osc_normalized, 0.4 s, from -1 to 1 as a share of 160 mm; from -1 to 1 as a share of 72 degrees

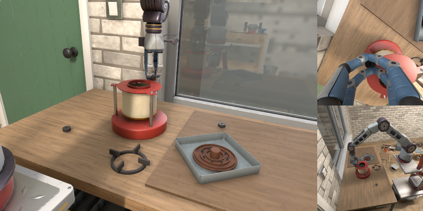R 872 -10 183, 1 0 -100, -83 -56 0, 0, tips 19 -8 148, 18 2 144, -18 10 148, -18 1 143. Camera 119 -330 402, 86 33 -39, 38 -93 4

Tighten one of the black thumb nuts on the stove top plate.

[0.001, 0.001, 0.005, 0.000, -0.001, -0.003, 0.81, 0.003, -0.125, 0.031, 0.000, 0.135, 0.036, 0.000, 0.145, 0.043, 0.000, -0.133, 0.039]
